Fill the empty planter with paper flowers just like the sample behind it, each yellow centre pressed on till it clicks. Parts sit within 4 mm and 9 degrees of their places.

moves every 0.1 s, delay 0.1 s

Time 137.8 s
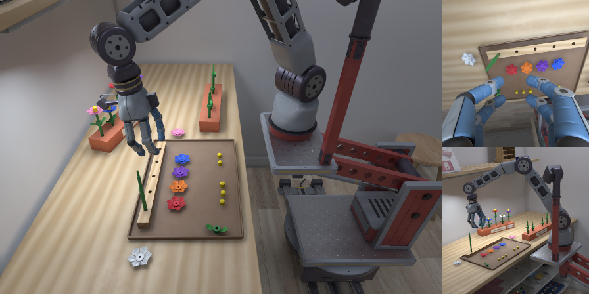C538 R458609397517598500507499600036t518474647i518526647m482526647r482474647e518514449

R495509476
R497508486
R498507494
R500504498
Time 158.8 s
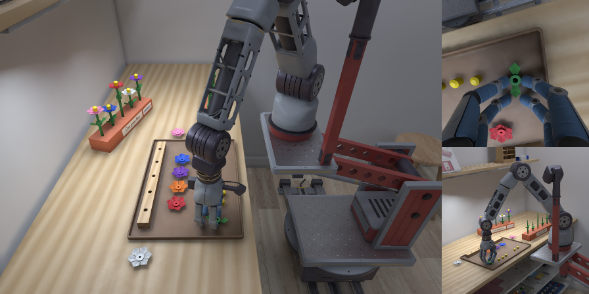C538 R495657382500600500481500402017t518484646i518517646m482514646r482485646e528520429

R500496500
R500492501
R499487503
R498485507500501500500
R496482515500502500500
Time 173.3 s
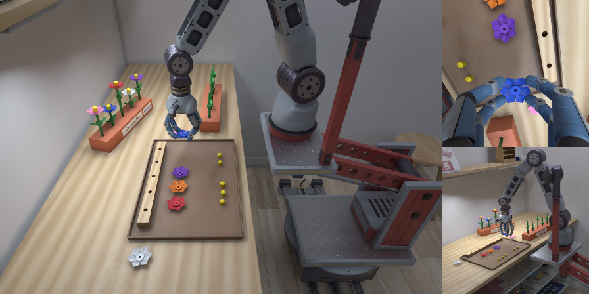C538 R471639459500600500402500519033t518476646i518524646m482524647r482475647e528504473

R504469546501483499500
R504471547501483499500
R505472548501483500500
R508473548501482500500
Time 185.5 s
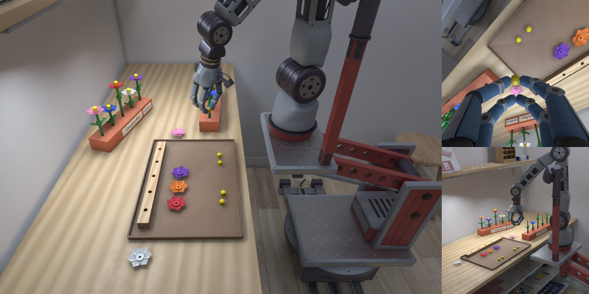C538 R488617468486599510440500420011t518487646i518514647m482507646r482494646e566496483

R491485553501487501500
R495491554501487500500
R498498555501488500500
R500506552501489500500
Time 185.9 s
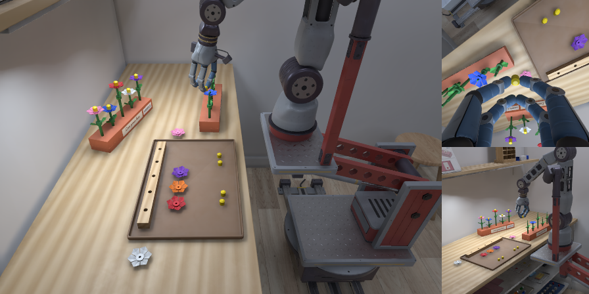C538 R484610490484598507457499410011t518487646i518514647m482507646r482494646e573497483

R503514545501491500500
R505518536501494500500
R505519525501497500500
R504518515
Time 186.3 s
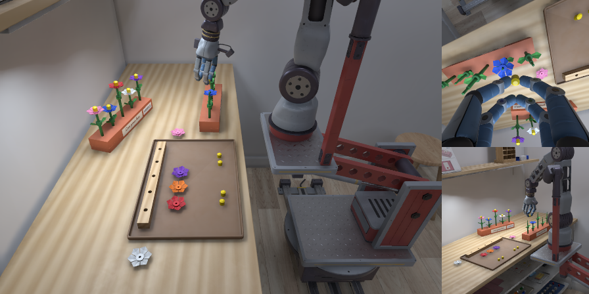C538 R485614509483598505469499405011t518487646i518514647m482507646r482494646e568496483

R502513507501499500500
R500507503
R500503501500500500500
hold
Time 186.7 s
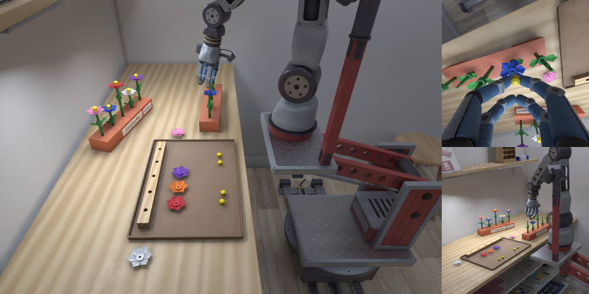C538 R486620514483598505471500404011t518487646i518514647m482507646r482494646e563496485

hold
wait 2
R500502501
R500504502
R501505503
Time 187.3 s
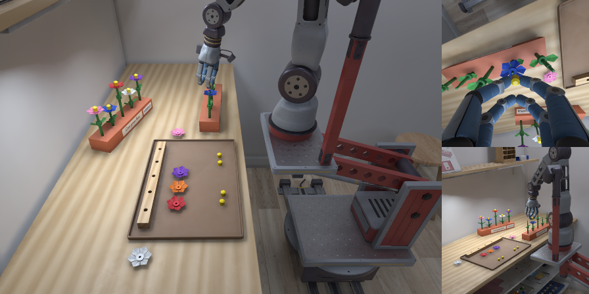C538 R486621514483598505471500404011t518487646i518514647m482507646r482494646e563496485

R501505503
R500505502
R500506500
R500506500
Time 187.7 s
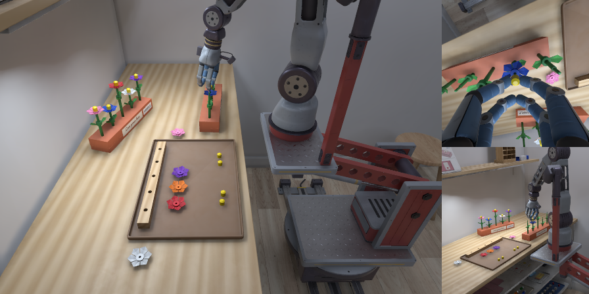C538 R487623515483598505470500404011t518487646i518514647m482507646r482494646e561497486

R500505500
R500505500
R500505500
R500505500
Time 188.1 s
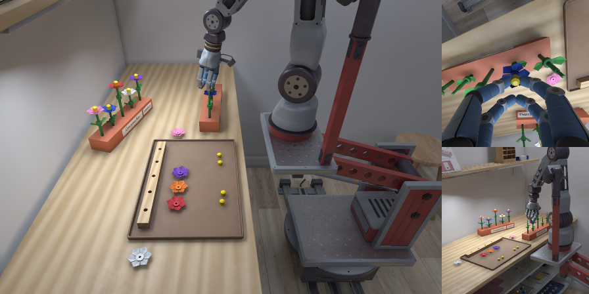C538 R487625515483598505470500404011t518487646i518514647m482507646r482494646e559497487

R500504500
hold
hold
hold
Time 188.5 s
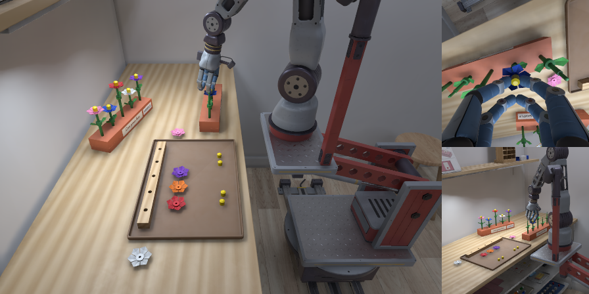C538 R487627515483598505470500404011t518487646i518514647m482507646r482494646e557497487

Rt500502499i500497499m500498499r500502499
R500501500t500501500i500499500m500499500r500501500
Rt500499500i500501500m500501500r500499500
Rm500501500
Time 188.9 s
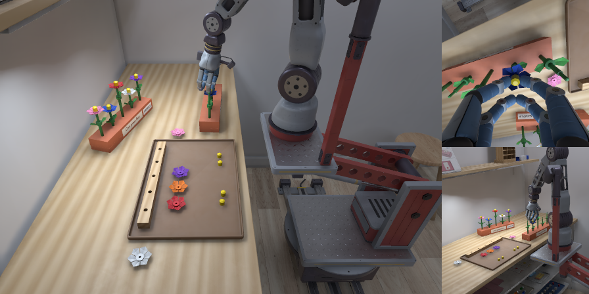C538 R487627515483598505470500404012t518486647i518515647m482508646r482494646e557497487

Rt500499500i500501500m500501500r500499500
R500500500t500498500i500502500m500502500r500498500
R500495500t500495500i500505500m500505500r500496500
R500490500t500496500i500504500m500505500r500495500
R500488500t500498500i500502500m500507500r500492500
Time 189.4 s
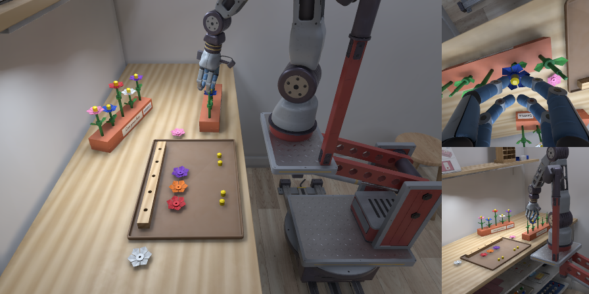C538 R487626515483598505470500404020t518482647i518518647m482511646r482491646e558497487

R500490499t500501500i500499500r500493500
R500494500m500504500
R500498500r500497500
hold
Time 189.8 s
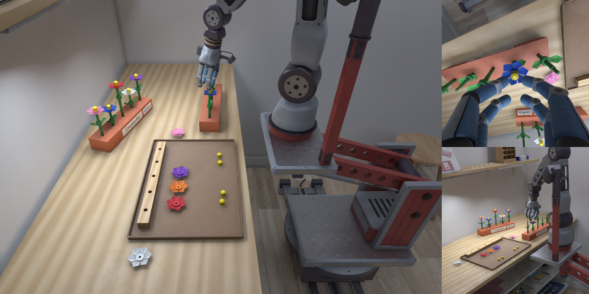C538 R487622515483598505471500404020t518482647i518518647m482517646r482484646e561497485

hold
R500501500t500503500i500496500m500497500r500503500
R500502500t500505500i500494500m500495500r500504500
Rt500505500r500504500
Rt500505500i500494500m500495500r500505500
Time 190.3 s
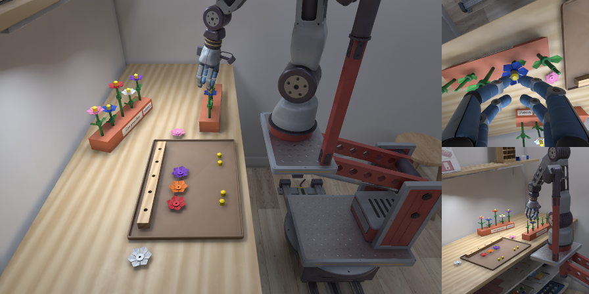C538 R487623515483598505470500404012t518486647i518514647m482514647r482485646e561497486

Rt500505500i500494500m500495500r500505500
Rt500505500i500494500m500495500r500505500
R499501500t500505500i500494499m500495500r500505500
R499503500t500505500m500495500r500505500
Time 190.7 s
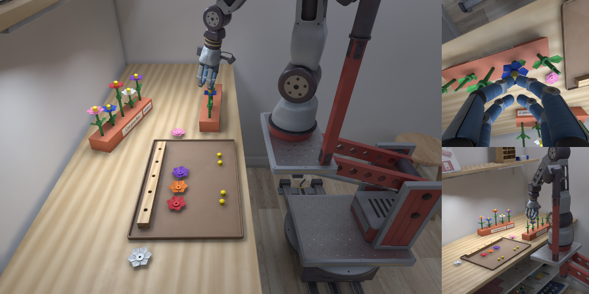C538 R487623515483598505470500404000t518492647i518508647m482509647r482491647e561497486

R499504500t500502500i500498499m500498500r500503500
R500505500t500504498i500493497m500494498r500505498
R500506500t500506497i500488496m500491496r500509496
R500508500
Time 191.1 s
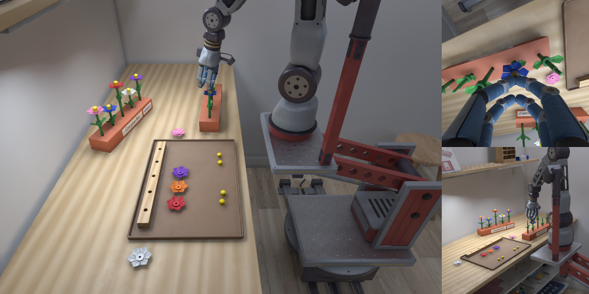C538 R486624515483598505471500404000t518494647i518508647m482506647r482493647e560497486

R500510499
R500511499
hold
hold
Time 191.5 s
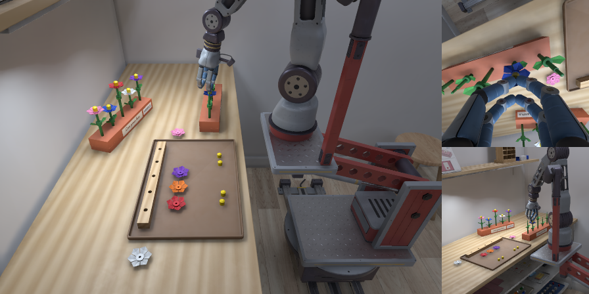C538 R486625515483598505471500404000t518494646i518509648m482506647r482494646e559497487

hold
hold
hold
R501507500
R501503500
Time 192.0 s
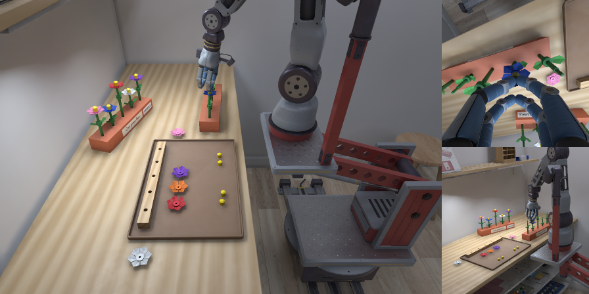C538 R486625515484599505471500404000t518494646i518509648m482506647r482494646e558497487

R500501499
R500499499
hold
R500500500
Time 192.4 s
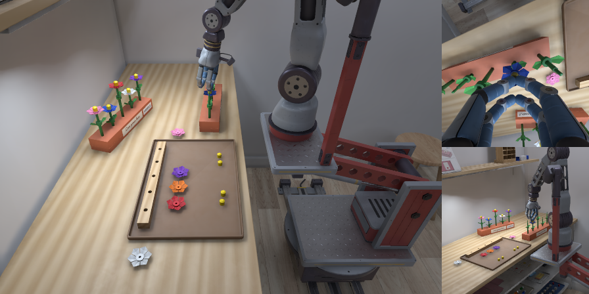C538 R486624515483598505471500404000t518494646i518507648m482506647r482494646e559497486

hold
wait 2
R500498500i500490495r500507497
R500495500t500498499i500498497m500500498r500500498
R500492500t500485500i500514499m500514500r500486500
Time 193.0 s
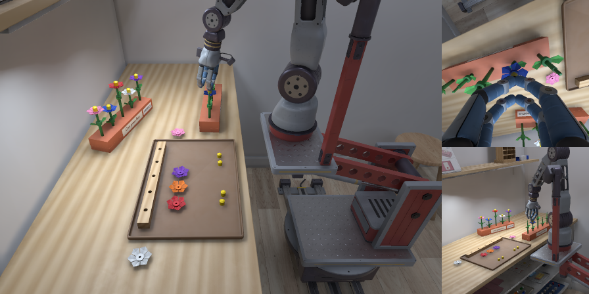C538 R486624515483598505471500404000t518494646i518506648m482506647r482494646e560497486

R500491500t500476500i500524499m500524500r500477500
R498489496t500479501i500524501m500523501r500478501
R495487490
R490487480500502500500i500507500
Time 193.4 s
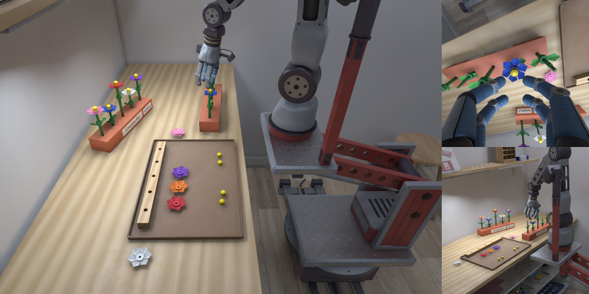C538 R486620514483598505471500404035t518473647i518524647m482524647r482476646e563496485

R485490471500503499500r500497500
R482493460500505499500
R481495453499508499500
R482498448499510498500
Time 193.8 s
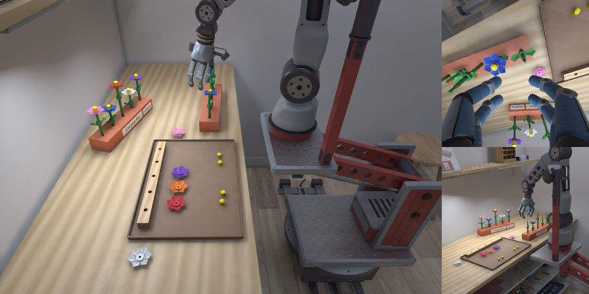C538 R480615502484599506466501406045t518470647i518531647m482531647r482469647e564496484

R482501447499511498500
R484504446498511499500
R485505446498511499500
R486506447498511498500
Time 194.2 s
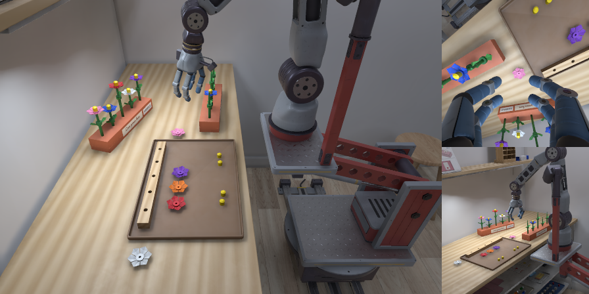C538 R473615479487599508452501412046t518470647i518531647m482531647r482469647e556497482

R487508447498511499500
R488509446498511499500
R489510446498511499500
R490511446498511499500
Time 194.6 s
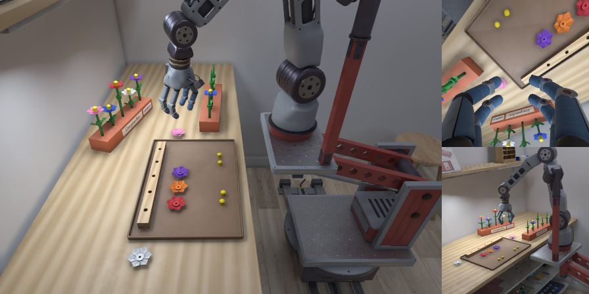C538 R467618456491599508438501422046t518470647i518531647m482531647r482469647e544499476

R491511446497511498500
R491512447497511498500
R492512447498511499500
R493513447498511499500
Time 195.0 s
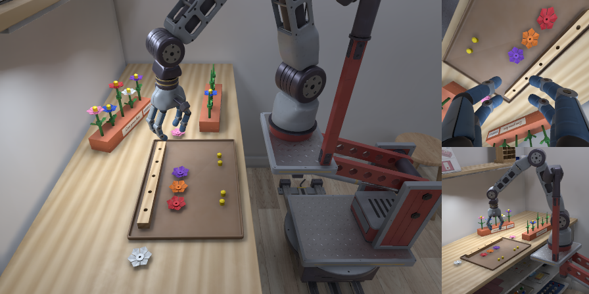C538 R463623433495600507426500433046t518470647i518531647m482531647r482469647e532504465

R493514447498511499500
R493514447498511499500
R494514447498511499500
R494515447497511500500
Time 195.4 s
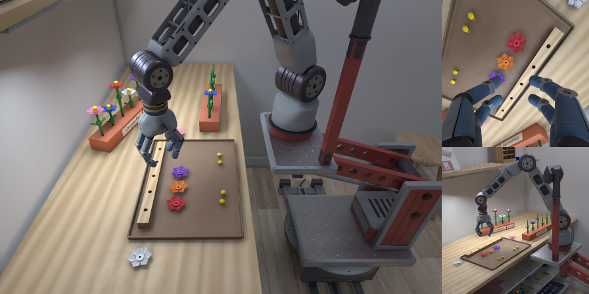C538 R460628409497600506416501446046t518470647i518531647m482531647r482469647e523511452

R494516448497511500500
R494516448498511499500
R494517448498511499500
R494517448498511500500
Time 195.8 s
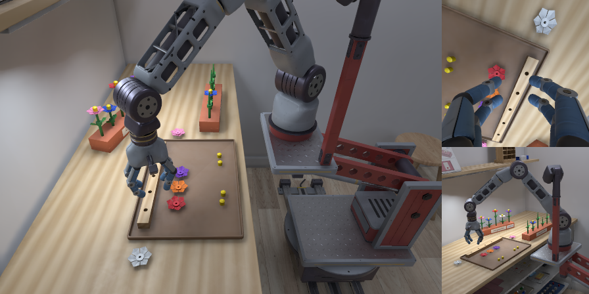C538 R458635387499600503408501461046t518470647i518531647m482531647r482469647e516521438

R494517449498509500500
R494518454498507500500
R494517461498505500500
R495516469
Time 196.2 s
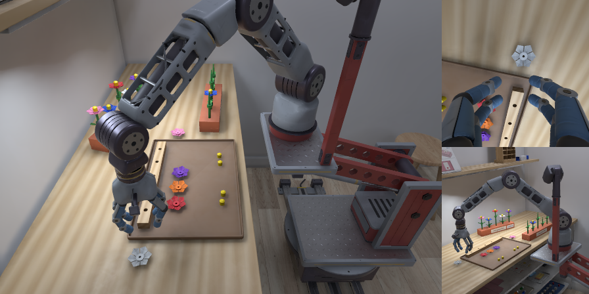C538 R455642365500600501403501475046t518470647i518531647m482531647r482469647e511534424

R497515477499501501500
R498511487
R499508494
hold
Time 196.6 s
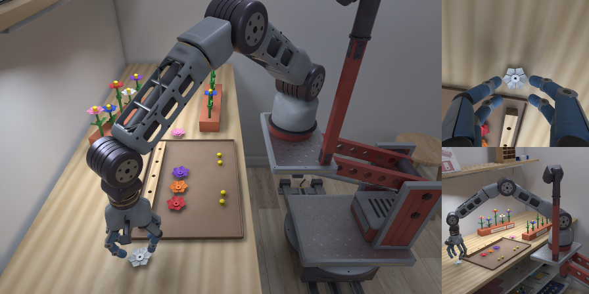C538 R454648354500600500403500477046t518470647i518531647m482531647r482469647e508543417

hold
hold
R499500500
hold
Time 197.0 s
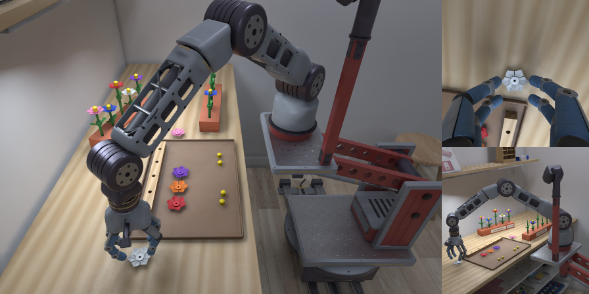C538 R454650354500600500403500477046t518470647i518531647m482531647r482469647e508543417

hold
hold
R501506499500500499500
R502512498
R501516498
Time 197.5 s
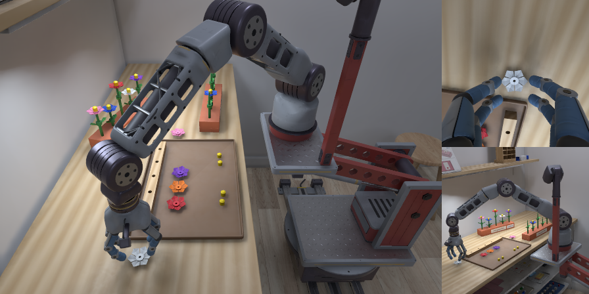C538 R454650354500600500403500477046t518470647i518531647m482531647r482469647e508544417

R501515499
R500512499
R500508499
R500505500
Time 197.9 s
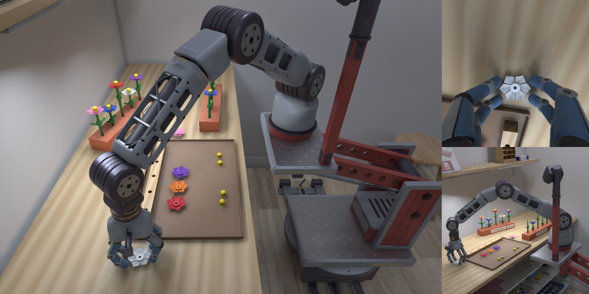C538 R454656353500600500403501477046t518470647i518531647m482531647r482469647e507547415

hold
hold
hold
Rt500504500i500496500m500496500r500503500
Rt500506500i500495500m500495500r500505500
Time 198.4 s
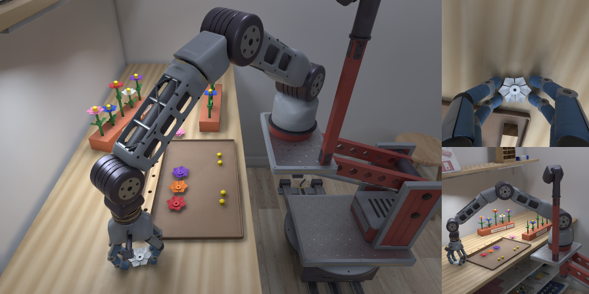C538 R454658353500600500403500477046t518470647i518531647m482531647r482469647e506548415

Rt500506500i500495500m500495500
Rt500506500i500495500m500495500r500505500
Ri500495500m500495500r500505500
Rt500502500i500499500m500499500r500501500
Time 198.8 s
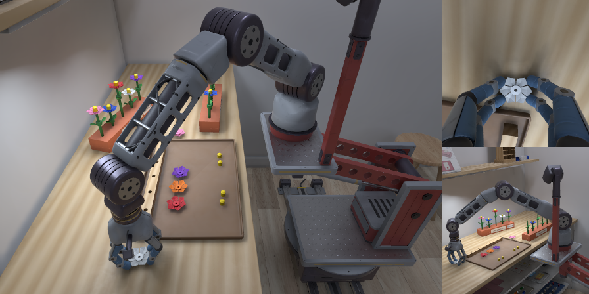C538 R454658353500600500403500477033t518477647i518526647m482525647r482474647e506548415

Rt500501499i500499499m500499499
Ri500499499
hold
Rr500501500
R500497500
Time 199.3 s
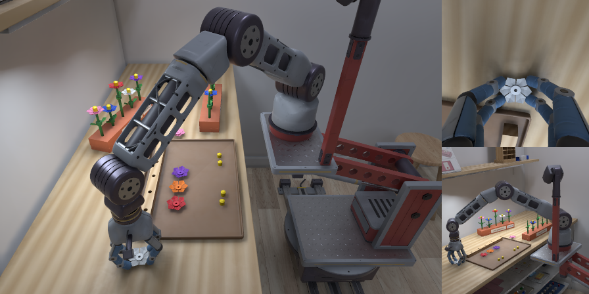C538 R454658353500600500403500477033t518477647i518526646m482525646r482475647e506548415

R500493500
R501489502
R501487505
R502484512
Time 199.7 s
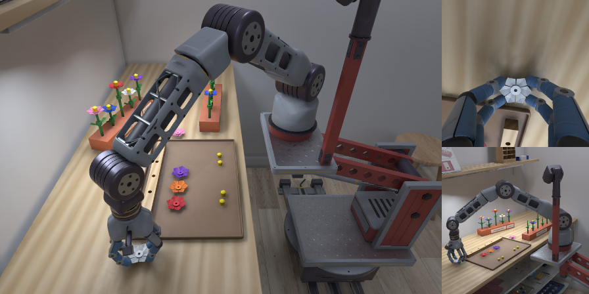C538 R454654354500600500403500477033t518477647i518526646m482525646r482475647e507546416

R504482523
R506480533
R507479542500499500500
R508478547500498500500
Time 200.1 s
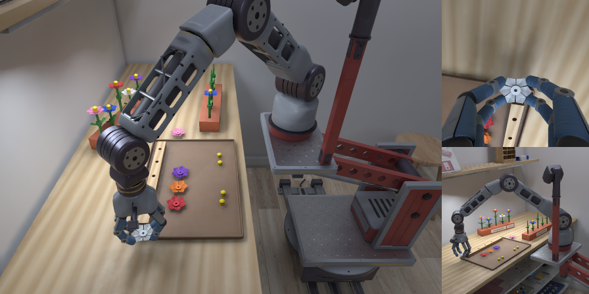C538 R456646365500600500403500477033t518477647i518525646m482525646r482475647e510537422

R509478550
R509479550501498499500
R509480551501498499500
R509480551500498500500
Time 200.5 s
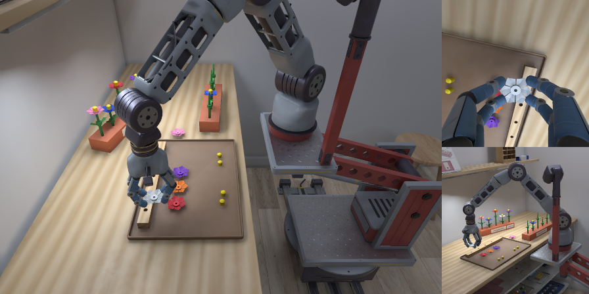C538 R460637386501600500403500474032t518477647i518525646m482525646r482475647e515522437

R509480551500498500500
R509481551501497500500
R509482551
R509482551501498500500
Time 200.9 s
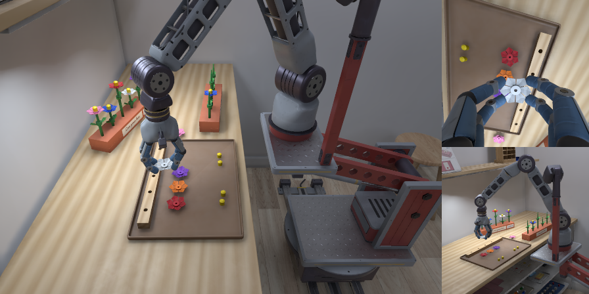C538 R464629409500600499404500471032t518477646i518525646m482524646r482475647e523511452

R509482552501498499500
R509482552501498499500
R509483552500498500500
R509484552500498500500
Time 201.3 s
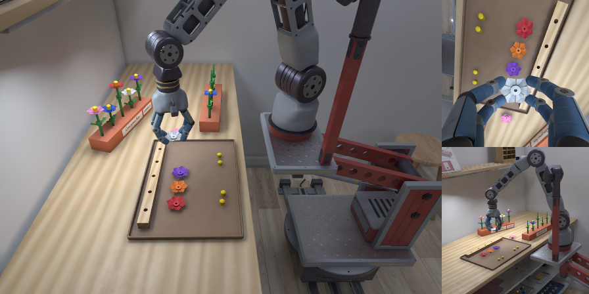C538 R468621431500600500405500468032t518477646i518525646m482524646r482475647e533503465

R509484552501498500500
R509485552501497500500
R510485552
R509486553501498500500
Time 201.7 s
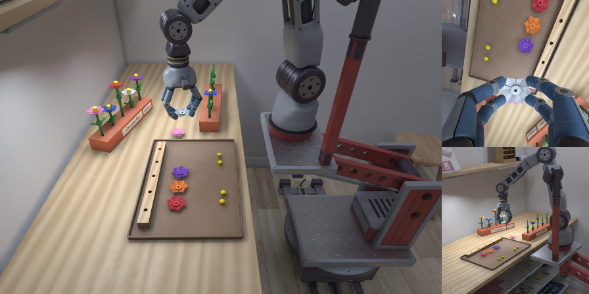C538 R472615454500600499407500464032t518477646i518525646m482524646r482475647e545499476

R509486553501498500500
R509487553501498499500
R509488553501498499500
R509489554501498500500
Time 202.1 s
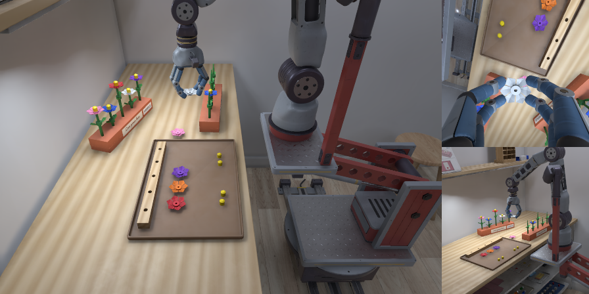C538 R476609477500600499408500462032t518477646i518525646m482524646r482475647e555497482

R509489554501498500500
R509491554501498500500
R509493555501498500500
R509495555501498500500
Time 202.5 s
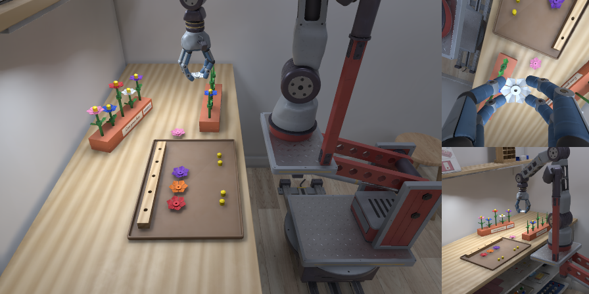C538 R481605500500600499409500459032t518477646i518525646m482524646r482475647e561497484

R509497555501497499500
R509499555
R509502555501498500500t500501500
R509507555501498500500
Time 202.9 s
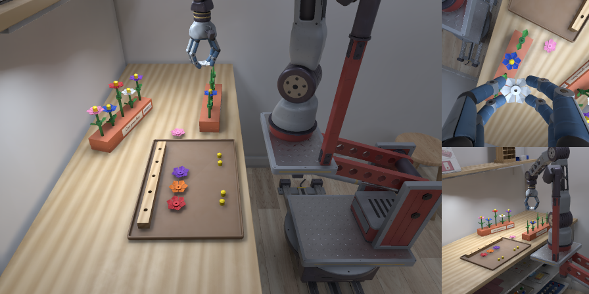C538 R485604524500600499410500456032t518477646i518525646m482524646r482475647e559497487

R508513553501498500500
R507519547i500499500
R506525539501499500500
R504528528m500499500
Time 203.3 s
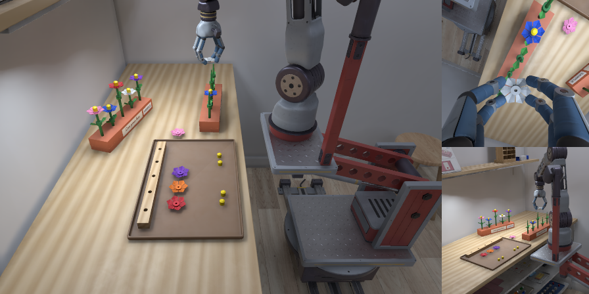C538 R489610545500600499411500454032t518477647i518525646m482524646r482475647e553498494

R502526516
R501521508
R500514503t500502500
R500508501
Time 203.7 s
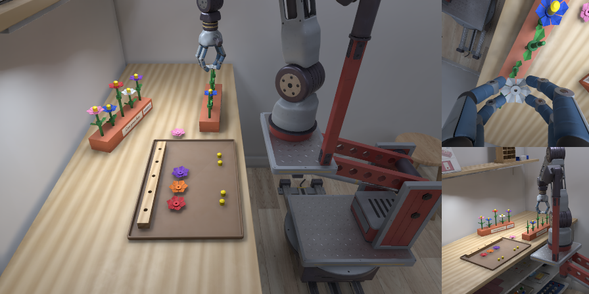C538 R490620551500600500412500453032t518477647i518525646m482524646r482475647e546500502

hold
Ri500498500
hold
hold
hold
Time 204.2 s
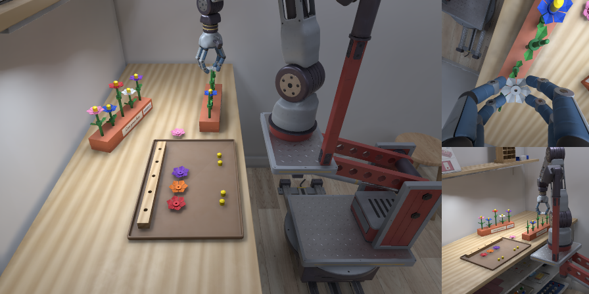C538 R490621551500600500412500453031t518478647i518525646m482524646r482475647e545500503

R501501498500499500500
R502503496500498500500
R503504495500497500500
R503504494500496500500
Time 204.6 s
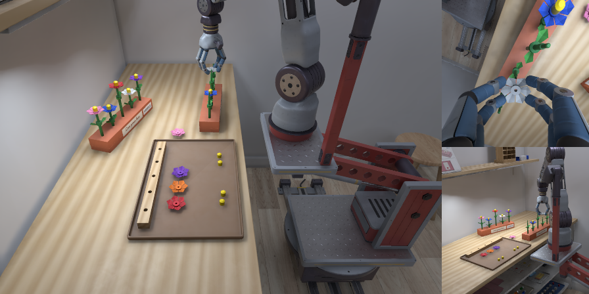C538 R490622550500600500413500451031t518478647i518525646m482524646r482475647e545500502

R503503493500496500500
R503504494500497500500
R502504496500498500500
R501504498
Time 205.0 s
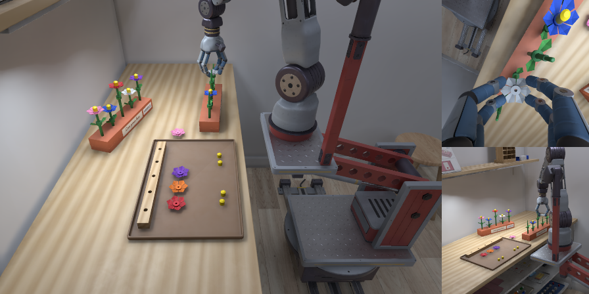C538 R492624548500600500415500447031t518478647i518525646m482524646r482475647e546500501

R500504500
R500505500
R500506500
R500506500
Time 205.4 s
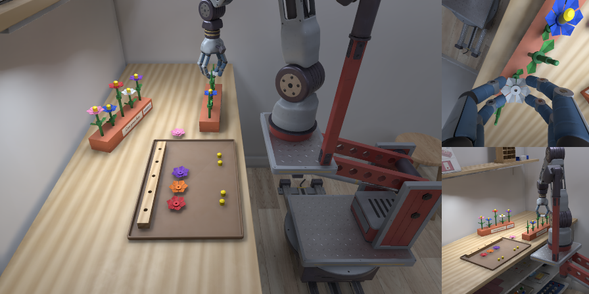C538 R492626547500600500415500447031t518478647i518525646m482524646r482475647e545500502

R500507500
R500507500
R500507500
R500506500
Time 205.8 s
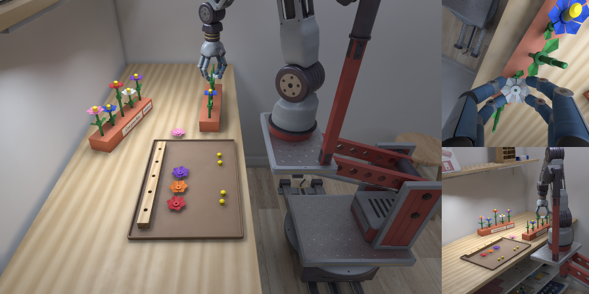C538 R492629548500600500415500447031t518478647i518525646m482524646r482475647e543501503

R500504500
hold
hold
R500499500t500501500i500499500
Rt500501500
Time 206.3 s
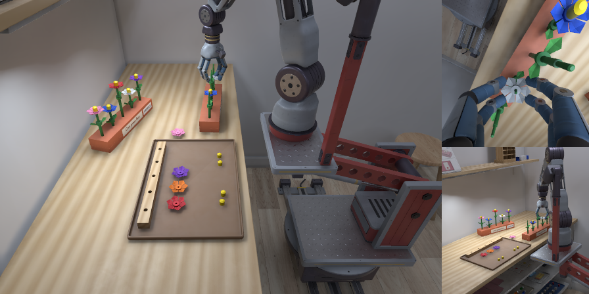C538 R492630547500600500415500447031t518478647i518525646m482524646r482475647e542501504

R500498500t500499500i500501500m500501500
R500498500r500499500
R500495500t500498500i500501500m500502500r500498500
R500491500i500502500m500502500
